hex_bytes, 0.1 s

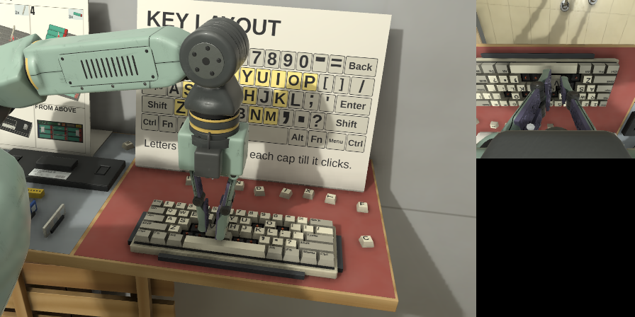R -20 421 547, 0 100 0, -99 0 15, 14. Camera 474, 2 50 86, 100 -4 0

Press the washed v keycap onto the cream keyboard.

7FF7FD81D800800800FFE
